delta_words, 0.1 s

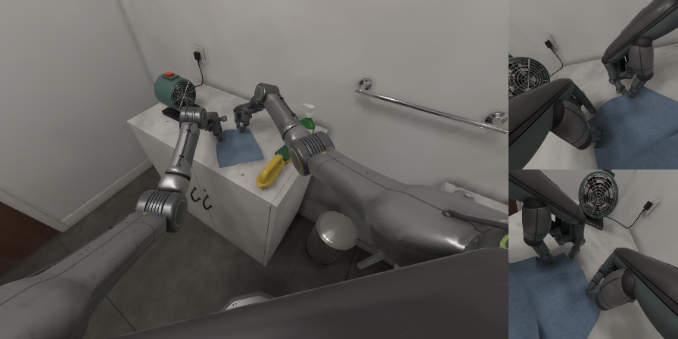R -62 594 743, -10 99 -9, -67 0 74, 0, tips 19 51 146, 20 63 147, 8 53 74, -12 51 67, -26 50 61. L -160 591 704, 19 97 14, 10 12 -99, 17, tips 18 -33 147, 18 -83 149, 8 -53 85, -12 -48 75, -26 -47 67. Camera 611, 0 77 64, 100 0 0

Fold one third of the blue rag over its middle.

R right 1 down 2 near 3 tipnear 1 cw 2 tipleft 1t504533483i506468482m500499501r500500500l501499501 L down 3 away 1 tipaway 1 open 14t500514500i500497500m500501502r500500502l500500501
